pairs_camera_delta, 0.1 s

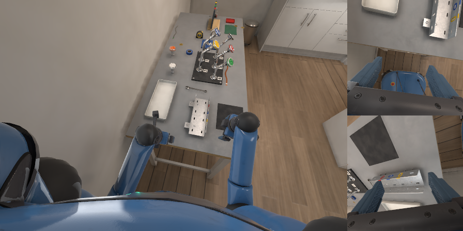R 257 66 740, 0 18 98, -39 91 -17, 94. L -55 105 707, 14 19 97, 97 18 -18, 94. Base. Camera 868, 0 -55 -84

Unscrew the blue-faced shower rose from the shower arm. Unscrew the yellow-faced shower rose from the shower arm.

R: position x=+19 y=-14 z=-19 rotation rx=+6.0 ry=+4.0 rz=+27.9 | L: position x=+38 y=-28 z=-9 rotation rx=+6.5 ry=+2.9 rz=+3.5
